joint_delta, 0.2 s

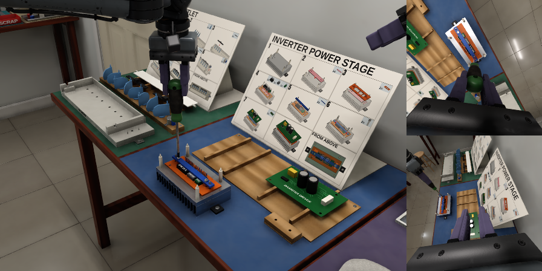R joints 60 59 -93 98 -29 19 -136, 462 -166 381, 12 76 -64, 99 -16 0, 22. L joints -23 15 -31 116 40 -89 31, 249 172 248, 1 2 -100, -61 79 1, 31. Torso joints 767. Base. Camera -281 -431 601, 62 60 -51, 70 -72 -1

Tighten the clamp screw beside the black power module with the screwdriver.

L487493521503442507412491 B500500500
